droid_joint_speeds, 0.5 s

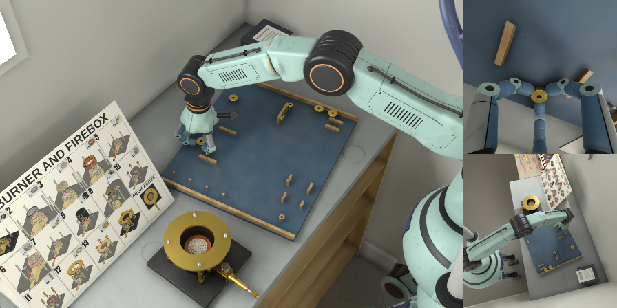R joints -14 60 57 -2 57 -84, 637 156 10, 1 0 -100, -15 99 0, 22, tips 0 -20 133, 16 10 133, -17 9 133. Torso joints 308. Base. Camera -48 901 1229, 39 -49 -78, -79 -61 0

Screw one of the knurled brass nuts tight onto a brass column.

[0.00, 0.00, 0.00, 0.00, 0.00, 0.00, 0.97, 0.000, 0.011, -0.008, -0.015, -0.010, -0.013, 0.016, -0.008, -0.014, 0.000, 0.000, 0.000, 0.000]
